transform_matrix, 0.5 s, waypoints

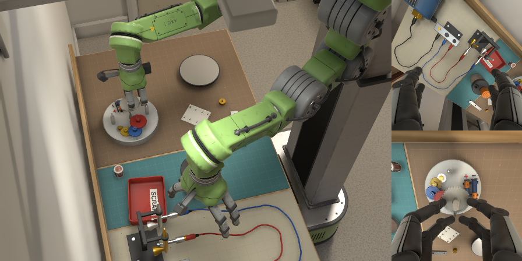R 528 -41 102, -1 -1 -100, 2 -100 1, 37, tips 19 -26 147, 18 27 147, -18 11 143, -18 -11 143. L 455 415 271, 0 0 -100, 60 -80 0, 126, tips 18 74 147, 18 -74 147, -18 -74 147, -18 74 147. Base. Camera 616 910 1347, -15 -54 -83, -97 26 1
right matrix: 1.000 0.024 -0.007 0.528 0.024 -1.000 -0.006 -0.041 -0.008 0.006 -1.000 0.102; gripper: 0.037; thumb: 0.019 -0.026 0.147; index: 0.018 0.027 0.147; middle: -0.018 0.011 0.143; ring: -0.018 -0.011 0.143
left matrix: 0.803 0.596 0.000 0.455 0.596 -0.803 -0.004 0.415 -0.002 0.003 -1.000 0.271; gripper: 0.126; thumb: 0.018 0.074 0.147; index: 0.018 -0.074 0.147; middle: -0.018 -0.074 0.147; ring: -0.018 0.074 0.147
base: 0.000 0.000 0.000

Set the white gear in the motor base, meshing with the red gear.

right matrix: 1.000 0.022 0.000 0.532 0.022 -1.000 0.003 -0.032 0.000 -0.003 -1.000 0.092; gripper: 0.023; thumb: 0.019 -0.016 0.144; index: 0.018 0.011 0.142
left matrix: 0.803 0.596 0.000 0.455 0.596 -0.803 -0.005 0.415 -0.003 0.004 -1.000 0.271
